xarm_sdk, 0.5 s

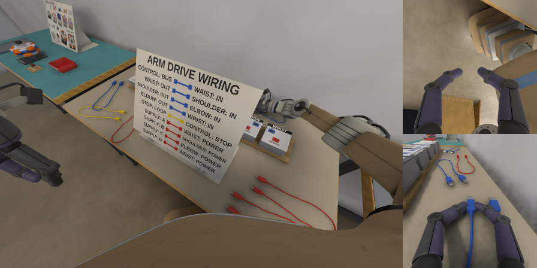R 640 -320 832, 73 60 -33, 63 -77 0, 9, tips 0 -11 145, 0 14 146. L 213 262 1084, -22 3 -98, -30 -95 4, 28, tips 0 23 146, 0 -22 147. Base. Head -8 54. Camera 96 -11 1327, 58 -8 -81, -14 -99 0
right.set_servo_cartesian([639.8, -320.5, 831.5, 180.0, -70.6, 39.3])
right.set_gripper_position(58)
right.move_thumb(0.0, -11.1, 145.0)
right.move_index(0.0, 14.1, 146.4)
left.set_servo_cartesian([213.4, 262.0, 1083.9, 177.8, 12.6, -17.9])
left.set_gripper_position(189)
left.move_thumb(0.0, 22.7, 146.1)
left.move_index(0.0, -21.9, 146.6)
base.move(0.0, 0.0, 0.0)
head.move(-8.1, 54.0)

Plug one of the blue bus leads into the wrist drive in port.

right.set_servo_cartesian([615.6, -323.7, 882.7, 179.5, -65.8, 47.3])
right.set_gripper_position(0)
right.move_thumb(0.0, 20.5, 124.2)
right.move_index(0.0, -32.9, 111.4)
left.set_servo_cartesian([213.2, 261.6, 1084.0, 177.8, 12.6, -17.9])
left.set_gripper_position(195)
left.move_thumb(0.0, 23.5, 146.4)
left.move_index(0.0, -22.3, 146.9)
base.move(-0.1, -0.2, 0.0)
head.move(-8.0, 53.9)
